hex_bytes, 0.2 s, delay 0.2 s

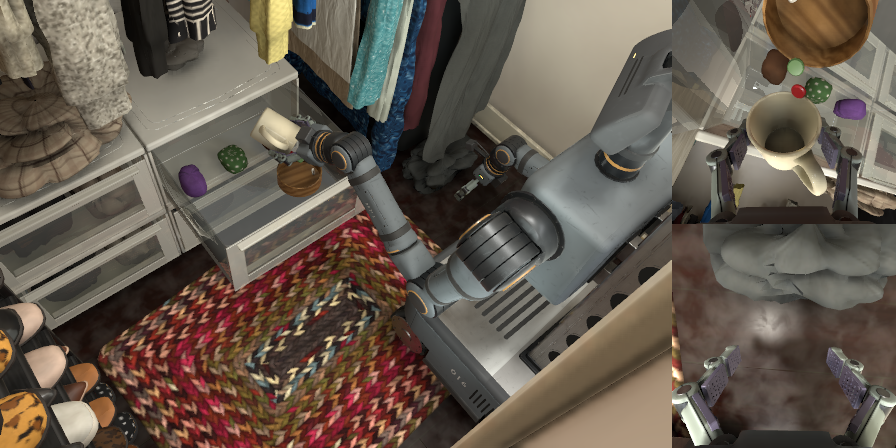R 471 1323 966, -19 97 17, 75 3 66, 106. L -58 992 846, -61 53 59, -47 36 -81, 77. Camera 1378, 5 85 53, 100 -6 0

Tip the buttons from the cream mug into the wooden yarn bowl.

8008008008008008000017C17C97D083079B9258D7
